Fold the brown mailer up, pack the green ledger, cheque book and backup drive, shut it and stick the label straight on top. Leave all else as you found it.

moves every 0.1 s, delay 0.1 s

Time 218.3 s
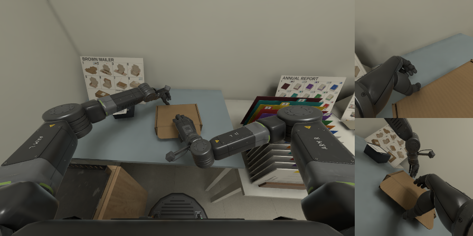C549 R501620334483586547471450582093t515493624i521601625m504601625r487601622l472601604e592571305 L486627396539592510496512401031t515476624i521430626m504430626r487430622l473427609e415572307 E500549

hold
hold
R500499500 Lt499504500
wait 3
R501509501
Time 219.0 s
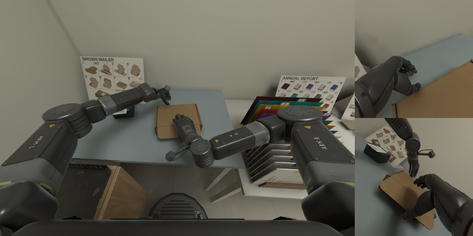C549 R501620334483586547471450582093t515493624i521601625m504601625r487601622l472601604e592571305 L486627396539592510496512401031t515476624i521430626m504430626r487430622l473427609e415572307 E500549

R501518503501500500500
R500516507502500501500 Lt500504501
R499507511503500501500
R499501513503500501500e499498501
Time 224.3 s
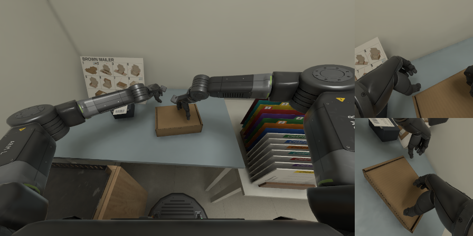C549 R510614359506599490452511587080t515501625i521595626m504597625r487596622l472598606e588543309 L472613387524592531507530405032t515477625i521430626m504430626r487430622l473427609e400568300 E500549

R528492515495491497500m500495500r500496500l500496502 L457498466518493509500e466509467
R527493514496491497500t500502499i500496500m500495500l500495502 L455504466518493508500e468510464
R520496513498488499500t500504500i500495500m500496500r500496500l500496502 L453508466518494507500e470511461
R515499514500485501500t500505500i500494500m500495500r500496500l500497501 L451511466519494507500e473512459
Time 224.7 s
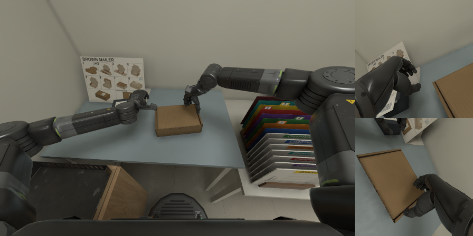C549 R521611366512598484441520579076t515501624i521593625m504591625r487592622l472593608e592544308 L454610374508583556511555417032t515477625i521430626m504430626r487430622l473427609e386572287 E500549

R512501513502484501500t500505500m500495500r500496500l500496501 L452512467519494507500e476509460
R511500514502483502500t500504500i500495500m500495500r500496500l500496500 L451512468519493508500
R511501514502483502500t500505500i500495500m500496500r500496500l500498500 L452514469518494508500
R511500514502483502500t500505500i500497500m500499500r500494500l499498499 L455517473517494507500
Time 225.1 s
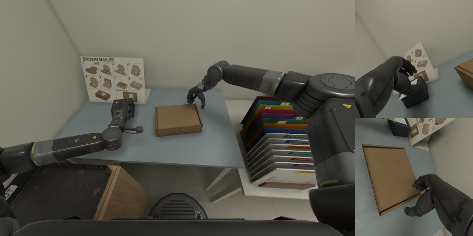C549 R527611372513598488425518564065t515507624i521587625m504586625r487587622l473585610e593548308 L434614362495565576511576436032t515477625i521430626m504430626r487430622l473427609e375576270 E500549

R511500514502483502500t500517499i500492500m500496500 L467525484513496505500
R510501514502484502500t500503500i500497500l499502498 L479530495508498503500
R506501509501490501500t500508500i500494500m500496500l500500499 L490521500504499502500
R503500503501496500500t500495500i500501500m500499500
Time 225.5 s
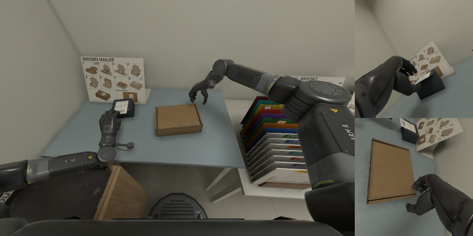C549 R531612379512599493411514544047t515518624i521579625m504582625r488582622l472583609e590554309 L419623355486548586509588452032t515477625i521430626m504430626r487430622l473427609e374580263 E500549

R501499498
hold
L501499499
hold
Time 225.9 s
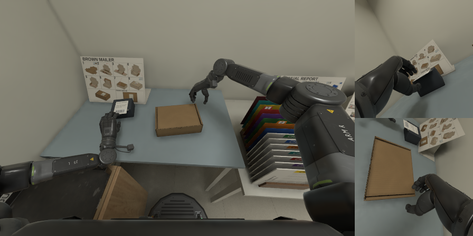C549 R531612379512599494410513541051t515514624i521580625m504580625r488581622l473583609e590554309 L418625355485547587508588454032t515477625i521430626m504430626r487430622l473427609e374581262 E500549

R502499500
R502499500
hold
hold
